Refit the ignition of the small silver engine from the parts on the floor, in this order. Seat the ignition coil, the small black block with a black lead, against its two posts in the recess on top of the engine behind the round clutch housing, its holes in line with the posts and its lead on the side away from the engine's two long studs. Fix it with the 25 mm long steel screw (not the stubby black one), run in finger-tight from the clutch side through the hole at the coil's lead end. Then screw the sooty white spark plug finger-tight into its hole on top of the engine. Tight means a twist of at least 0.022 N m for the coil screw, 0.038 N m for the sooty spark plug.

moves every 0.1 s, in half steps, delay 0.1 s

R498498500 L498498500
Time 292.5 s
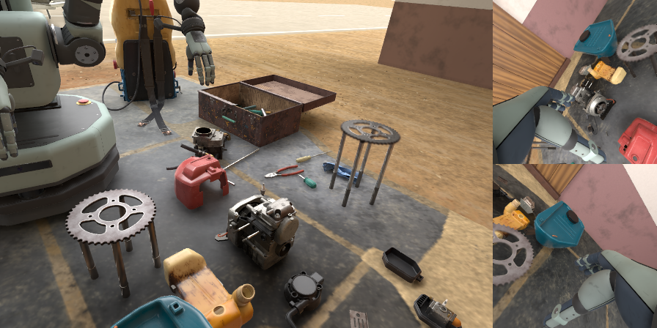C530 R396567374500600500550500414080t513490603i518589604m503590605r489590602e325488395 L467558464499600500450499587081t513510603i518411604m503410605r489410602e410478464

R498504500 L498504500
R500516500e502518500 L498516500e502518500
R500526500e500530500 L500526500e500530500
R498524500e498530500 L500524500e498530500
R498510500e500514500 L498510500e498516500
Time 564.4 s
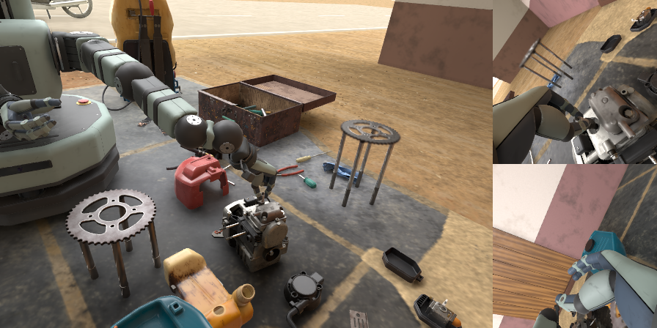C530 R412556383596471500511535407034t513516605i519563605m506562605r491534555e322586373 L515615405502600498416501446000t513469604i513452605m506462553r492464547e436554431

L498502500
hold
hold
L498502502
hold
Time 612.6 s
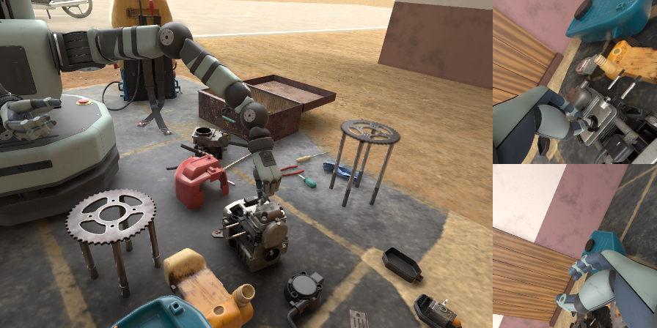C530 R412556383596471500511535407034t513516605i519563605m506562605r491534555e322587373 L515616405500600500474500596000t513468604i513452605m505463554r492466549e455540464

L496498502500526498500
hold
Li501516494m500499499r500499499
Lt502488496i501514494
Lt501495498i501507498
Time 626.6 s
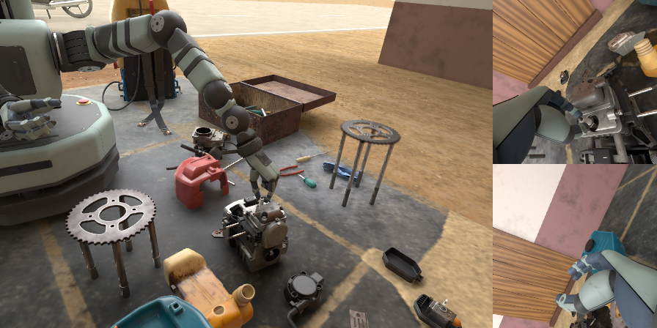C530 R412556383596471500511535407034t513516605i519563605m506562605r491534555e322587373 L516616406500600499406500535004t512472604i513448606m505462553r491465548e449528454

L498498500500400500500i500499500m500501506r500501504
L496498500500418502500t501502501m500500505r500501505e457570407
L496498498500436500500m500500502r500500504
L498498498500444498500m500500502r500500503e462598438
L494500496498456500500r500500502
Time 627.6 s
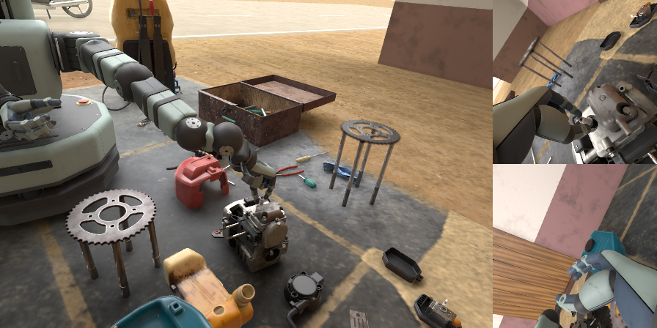C530 R412556383596471500511535407034t513516605i519563605m506562605r491534555e322587373 L515616405500600500416500446007t513474605i513447606m506463560r491466555e436554431

L498500502t500494500i500506500
Lt500494500i500506500
Lt500494499i500502499
L500500504500510500500t500497499i501504499
L502500506500528500500t501492497i502510497r500500499
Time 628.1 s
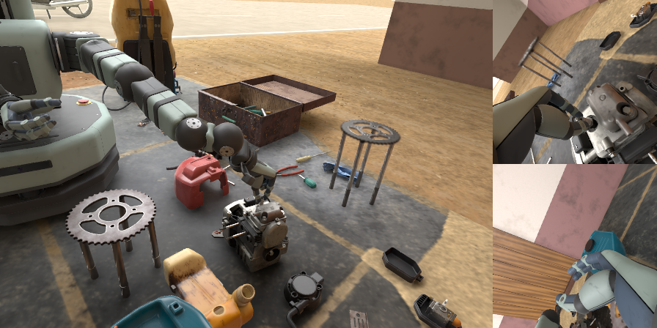C530 R412556383596471500511535407034t513516605i519563605m506562605r491534555e322587373 L515616405500600500416500446000t513469605i513450606m506463562r491466555e436554431

L500498504502544500500t501486495i502516495m500500497r500500497
L498498502502550498500t501480492i503518493
L500498500500550498500i503517493
L500498500500548500500m500500497r500500498
L500498502500550500500t501482493r500500498
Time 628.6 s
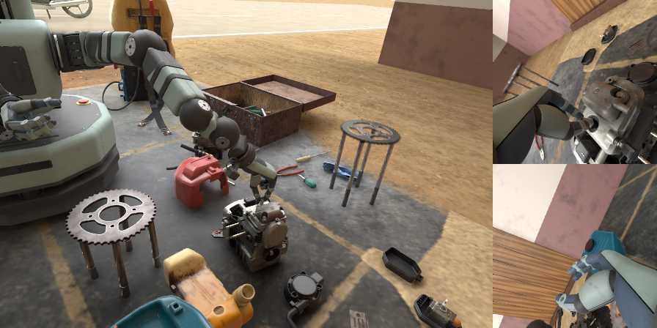C530 R412556383596471500511535407034t513516605i519563605m506562605r491534555e322587373 L515616405501600500401501485000t513469605i516453606m506463559r491466552e444533443

L500498502500550500500t503482493i500517492m500500497r500500498
L500498502500540500500
L500498502500518500500t507482493i500517492m500500497r500499498
hold
L500498504500500500500
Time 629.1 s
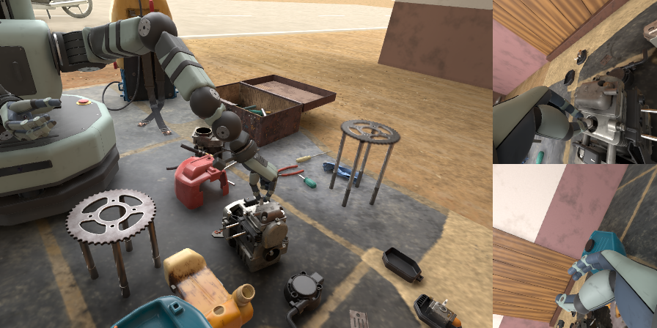C530 R412556383596471500511535407034t513516605i519563605m506562605r491534555e322587373 L515616405501600500402501518000t512468605i513452606m506463555r491466549e447529450

Lt504482493i503517493m500499498r500499498
hold
hold
hold
L498500496i499518492r500499499
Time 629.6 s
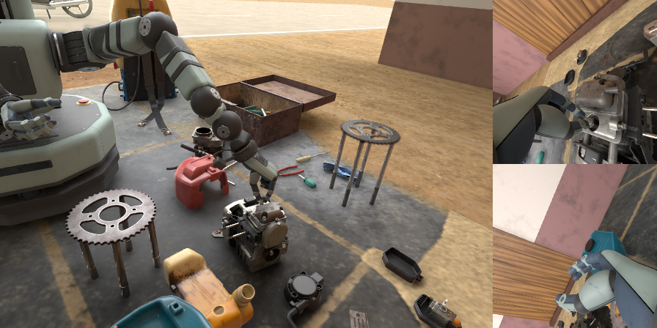C530 R412556383596471500511535407034t513516605i519563605m506562605r491534555e322587373 L515616406501600500402501518000t513468605i518453606m506462553r491464547e447528450

hold
hold
Lt506482493
hold
L500498500500502500500
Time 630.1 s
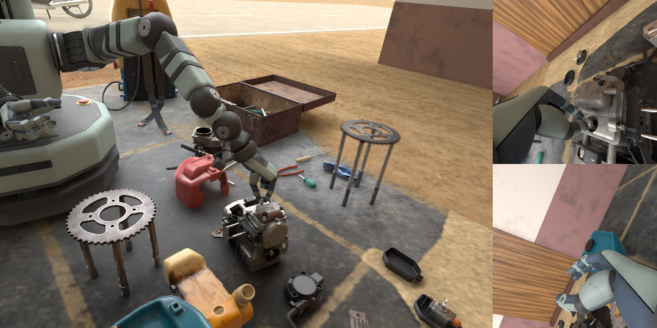C530 R412556383596471500511535407034t513516605i519563605m506562605r491534555e322587373 L515616405501600500402501518000t512468605i514452606m506462553r491463546e447529450

L500498500500520500500
L500500500502542500500
L500500500502552500500
L498500500500552500500i503517493
L498500500500554500500
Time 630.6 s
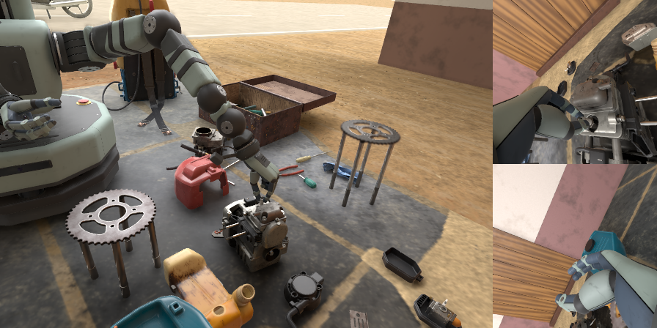C530 R412556383596471500511535407034t513516605i519563605m506562605r491534555e322587373 L516616405500600500411500546000t515469605i514453606m506462553r491463546e450527457

L498500500500552500500
L498500500500534500500
hold
Lt500482493
hold
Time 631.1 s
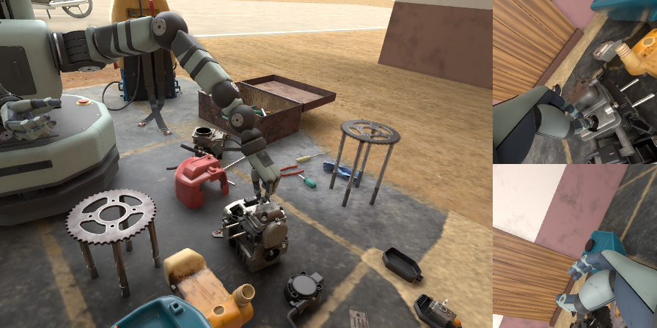C530 R412556383596471500511535407034t513516605i519563605m506562605r491534555e322587373 L516616405501600500430500571000t516468605i513452606m506462553r491463546e451529461

L498500500500502500500
L498500500500520500500t501481492i504519492
L498500500500542500500
L498500498500552500500
L496500498500556500500
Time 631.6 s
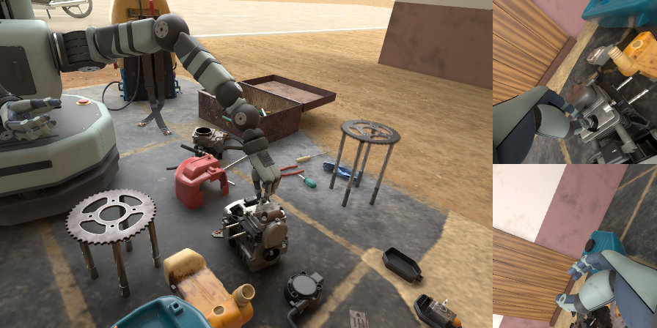C530 R412556383596471500511535407034t513516605i519563605m506562605r491534555e322587373 L516616405501600500446501584000t515468605i513452606m506462553r491463546e453533463

L496500498500556500500
L496500498500552502500
L496500500500536500500
L496500500500514500500
Lt499481492
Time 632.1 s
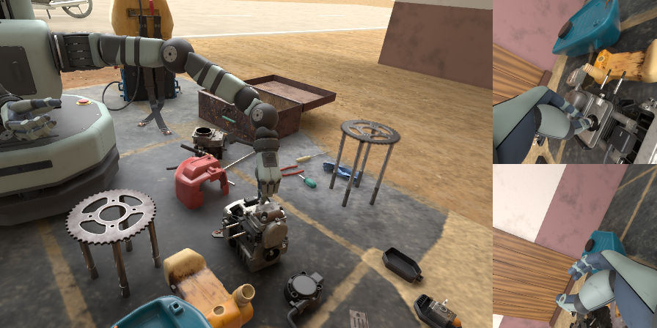C530 R412556383596471500511535407034t513516605i519563605m506562605r491534555e322587373 L516616405501600500484501599000t516468605i513452606m506462553r491463546e455545463

hold
Lt499485494i503516494
L494498500t500494498i501506498
L494496498500498500500t501500500i500499500
L496496496500472500500t500501500
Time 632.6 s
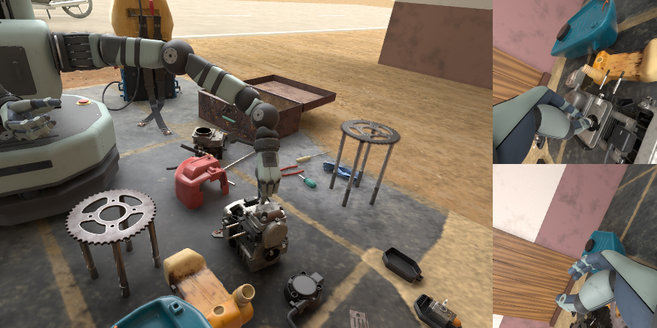C530 R412556383596471500511535407034t513516605i519563605m506562605r491534555e322587373 L516616405501600500484501599000t515468605i513451606m506462553r491463546e455544463

L496496498500442502500e485428483
L500494502500424500500t501500500i500499500
L502496502500410500500t501502500i500497500
L502496502500400500500t500505499i499495499m500500502r500501502
L500496502500396498500t498504499i499497499m500503504r500502505
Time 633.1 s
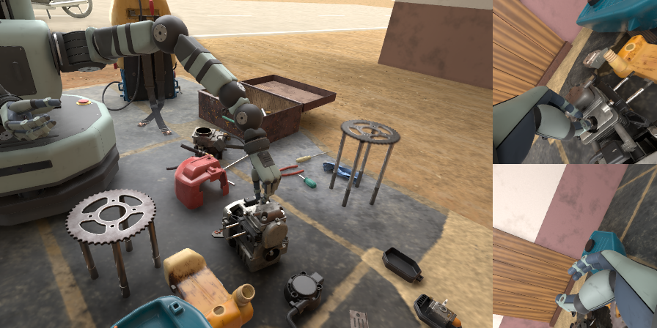C530 R412556383596471500511535407034t513516605i519563605m506562605r491534555e322587373 L515616405499600500428500570003t516471605i513449606m506462553r491463546e449527457

L500496500500394498500m500500504r500502506
L498496500500394500500t498500500m500502504r500502506
L498496500500398500500i500501500m499500506r500501504
L496498500500410500500r500500503
L496500498498424500500t499500500m500499503e464592432
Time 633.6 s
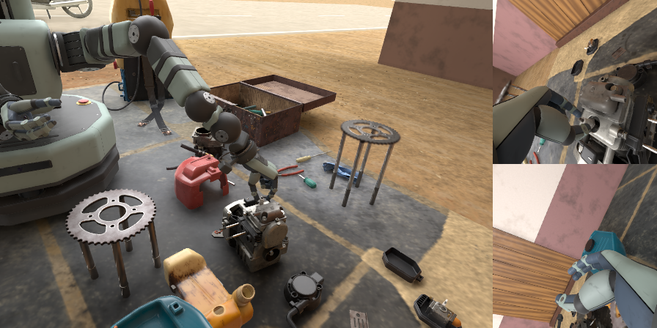C530 R412556383596471500511536407034t513516605i519563605m506562605r491534555e322587373 L516616405500600500402500481006t514474604i513447605m505465560r492466554e441537437

L496498498498434500500m500499501r500500501e467602446
L494496494500462498500m500499501
hold
hold
hold
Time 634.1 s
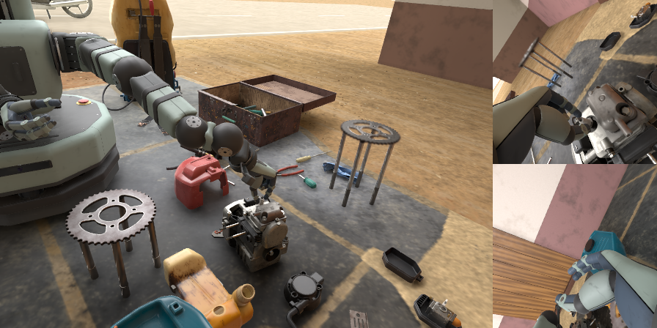C530 R412556383596471500511535407034t513516605i519563605m506562605r491534555e322587373 L515616405501600500416501446007t513474604i513447605m505463562r492466555e436551430

hold
L498498500
Lt500497500i500503500
L498500502t500496500i501504500
L498500502t500496500i501505500
Lt500496500i500499500
L500500502500514500500t500496500i500499500
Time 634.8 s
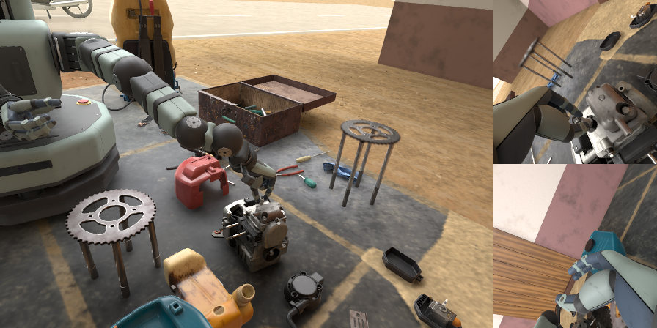C530 R412556383596471500511535407034t513516605i519563605m506562605r491534555e322587373 L515616405501600500416501446001t513470604i513449606m505463562r492466555e436551430

L502500504500540500500t500496500
L502496504500556500500t500498499i500504499
L500496502502562500500t500491497i501510497m500500499r500500499
L500498502502564500500t501485494i503515494m500500497r500500497
L500498502500562500500t501483493i503516493
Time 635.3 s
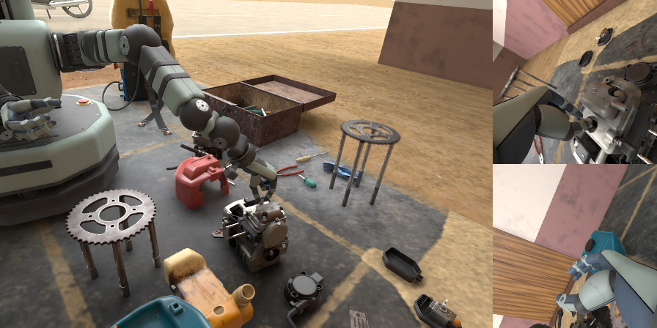C530 R412556383596471500511535407034t513516605i519563605m506562605r491534555e322587373 L515617405500600500400500492000t514468604i514451605m505463561r492466554e441531440

L500498502500548498500m500500497
L500496502t499484494m500500497r500500498
L500496502500506500500t497487495i502512495r500500498
Lt496493498i501508498m500500497r500500498
Lt496494498i501506498r500500498
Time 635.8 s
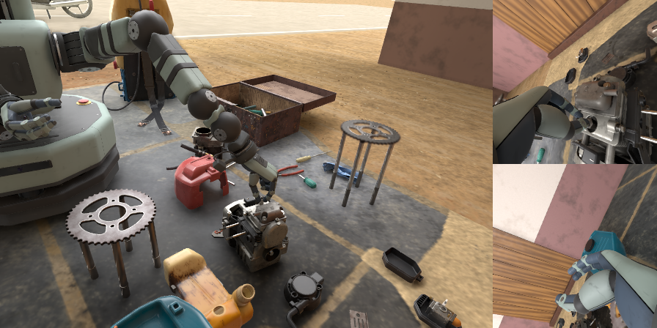C530 R412556383596471500511535407034t513516605i519563605m506562605r491534555e322587373 L515617405500600500401500514000t516468604i514452605m505463557r492466551e443527444

Lm500500498r500500498
L500498502500504500500m500500498r500499498
L502498502500524500500m500500498
L502498502500544500500t496492497i501508498r500499499
L500498502500554500500t496490496i501509497r500499499
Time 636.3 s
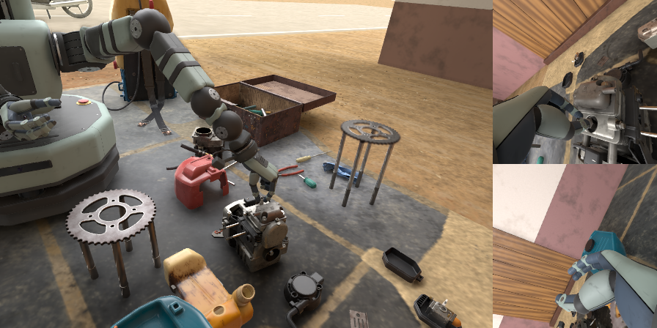C530 R412556383596471500511535407034t513516605i519563605m506562605r491534555e322587373 L515616405500600500405500531000t515469605i513452605m505463554r492465548e445526448

L500498502500558500500t496488495i502511496m500499499
L500498502500558500500t496487495i502513495r500499499
L500498502500552498500t496486494i503514494
L502498504500534498500t496485494i503516493
hold
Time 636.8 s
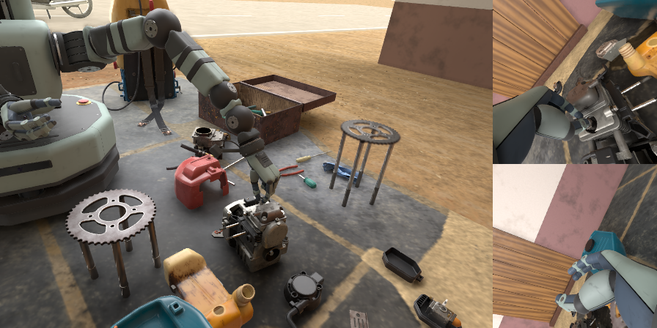C530 R412556383596471500511535407034t513516605i519563605m506562605r491534555e322587373 L515616405500600500429501570000t516467604i514453605m505462553r491464547e449527455

hold
L502496504t496489496i502511496
L500496504500494500500t499496499i501504499
L500496502500464500500t500501500i501500500
L502496502500432500500i500500499
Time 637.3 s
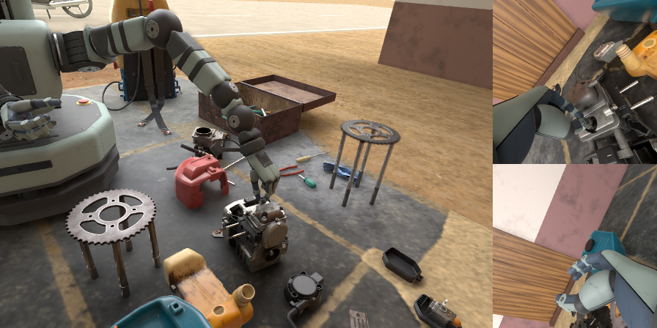C530 R412556383596471500511535407034t513516605i519563605m506562605r491534555e322587373 L515616405500600499422500562000t517468604i514451605m505462553r491464547e448526454

L500496502500420500500t499501500i500500499
L500496502500416500500i499500500
L498496500500416500500t499501499i499499500
L498496500500416500500
L500496500500416500500
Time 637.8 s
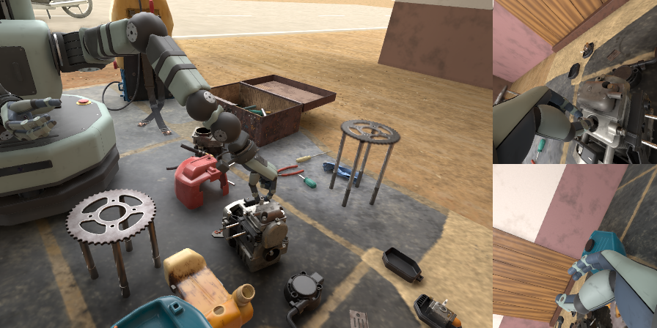C530 R412556383596471500511536407034t513516605i519563605m506562605r491534555e322587373 L515616405500600500401500489003t517471604i513450605m505462553r491464547e441531440

L498498500500422500500
L494498498500452498500e476568463
hold
L500494500500498500500
Li501501500
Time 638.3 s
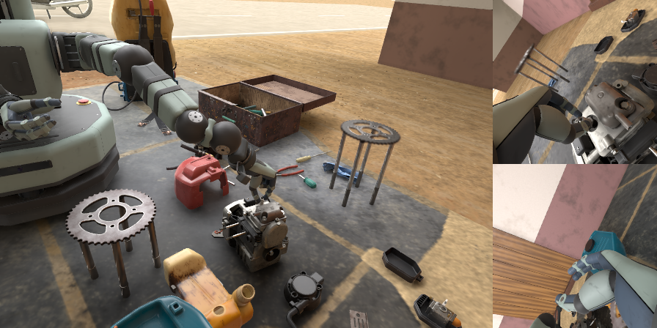C530 R412556383596471500511535407034t513516605i519563605m506562605r491534555e322587373 L515616405500600500412500453004t516471604i513449605m505462553r491464547e437545431

hold
hold
Li500502500
L498496502
Li500502499
hold
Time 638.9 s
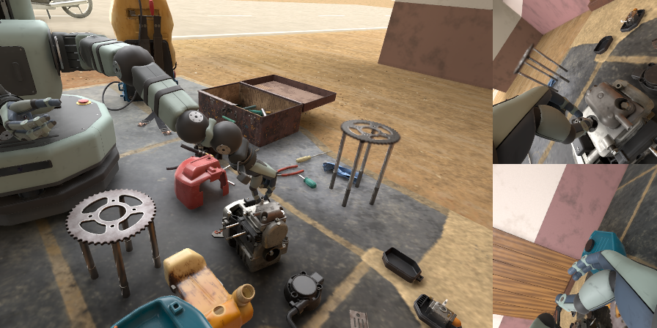C530 R412556383596471500511535407034t513516605i519563605m506562605r491534555e322587373 L515616405500600500412500453003t516471603i514449605m505462553r491464547e437544431

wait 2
Lt496502501i499498500m500502509r500502508
L498500500t496499501
Lt497498501m500501508
Lt499496500i499498500
Lt500495500
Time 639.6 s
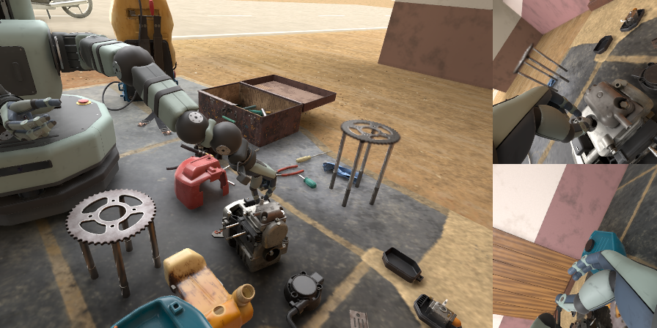C530 R412556383596471500511535407034t513516605i519563605m506562605r491534555e322587373 L515617405500600500412500453002t513470605i513447605m505464562r492466555e437545431

L500498502500502498500t500495500
L502498504500518498500t500498500i500499500
L502496504500536500500t501493497i501506498m500500499
L500496502500546500500t502482492i503516495m500500497r500500498
L500498502500546500500t503473485i504525489
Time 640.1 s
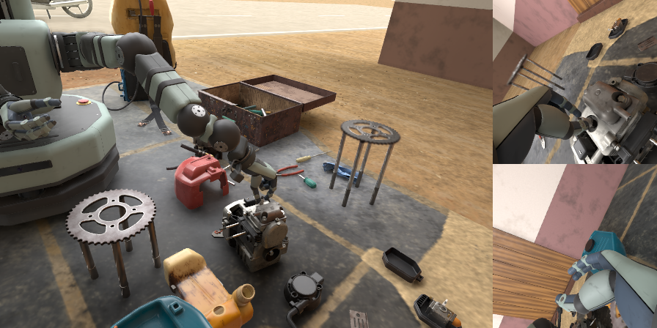C530 R412556383596471500511535407034t513516605i519563605m506562605r491534555e322587373 L515617405500600500403500475000t513467604i513450604m505464561r492466555e439535435

L502496502500546500500t503472485i504524489m500500497r500500498
L502496504500544498500i504524488m500500497r500500498
L502496502500526498500i503523488r500500498
Lm500500497r500500498
L502496504500502500500r500500498
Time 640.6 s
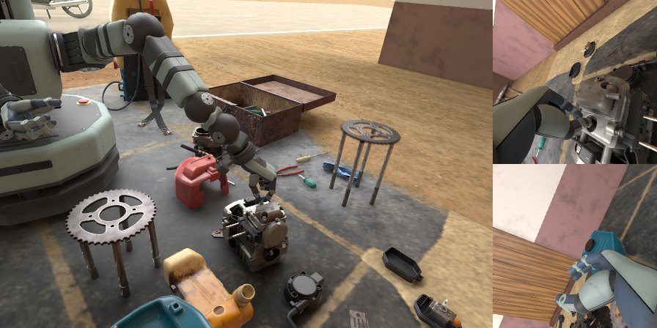C530 R412556383596471500511535407034t513516605i519563605m506562605r491534555e322587373 L515617405500600500400500503000t515466604i514451604m505463557r492466551e441529441

hold
Lt500473485m500500498r500500498
L502496502500502500500
L502496502500516500500m500500498r500499498
L502496504500530498500
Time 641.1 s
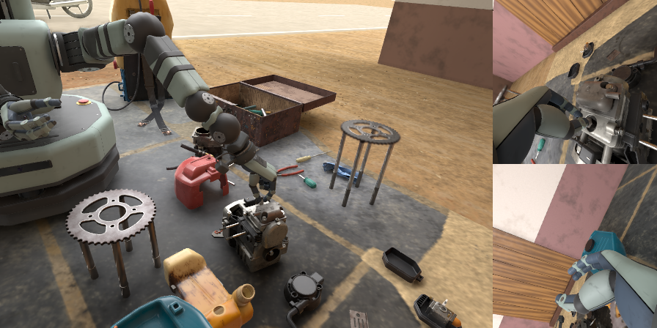C530 R412556383596471500511535407034t513516605i519563605m506562605r491534555e322587373 L515617405500600500400500509000t516466604i514451604m506463554r492466549e442528442

L502496504500536498500
L502496504500538500500t499474486m500499499r500499499
L502496502500538500500
L502496502500536498500
L502496502500524498500
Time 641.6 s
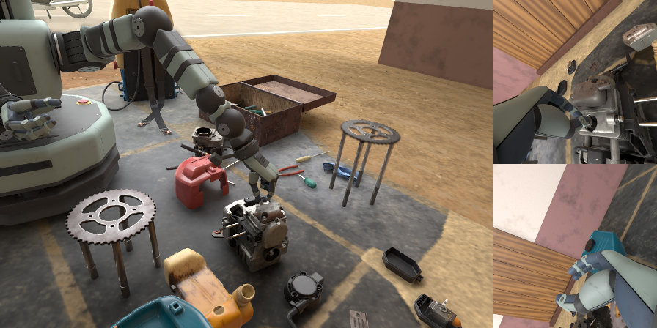C530 R412556383596471500511535407034t513516605i519563605m506562605r491534555e322587373 L515617405500600500409500542000t519465603i513451604m506462553r492464547e445525449

Lt495475486
hold
L502496502500500500500
hold
Lt497481491i504518491
Lt498493498i501507498
L500496500t500501500i500499500
hold
